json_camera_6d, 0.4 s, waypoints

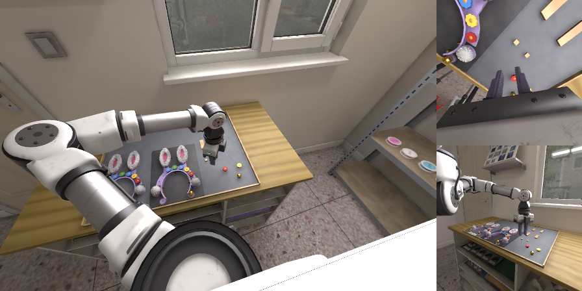R -18 56 643, -1 66 75, 28 -72 63, 26. Base. Camera 597, 0 -66 -75
{"arm": {"position": [-0.018, 0.056, 0.643], "rotation": [-0.961, -0.213, 0.177, 0.277, -0.722, 0.634], "gripper": 0.026}, "base": [0.000, 0.000, 0.000]}

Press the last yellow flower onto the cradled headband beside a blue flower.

{"arm": {"position": [0.088, 0.063, 0.664], "rotation": [-0.982, -0.144, 0.126, 0.191, -0.737, 0.648], "gripper": 0.026}, "base": [0.000, 0.000, 0.000]}
